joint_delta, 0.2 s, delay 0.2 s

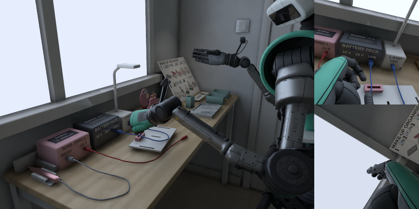R joints 21 14 -10 136 19 -43 99, 534 -77 344, 48 86 17, 87 -48 1, 96, tips 15 -12 123, 21 106 124, 4 106 125, -13 107 122, -28 104 102. L joints -7 40 28 119 60 -55 47, 508 364 99, 39 -63 -68, -85 -53 0, 14, tips 17 -27 106, 18 -67 108, 7 -44 74, -10 -40 66, -22 -39 60. Torso joints 183. Base. Camera -33 933 417, 62 -73 -29, -77 -64 -1

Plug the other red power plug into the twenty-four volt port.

L501536478485674468321499t500500500m500500500r500500500l500499500 B500500500
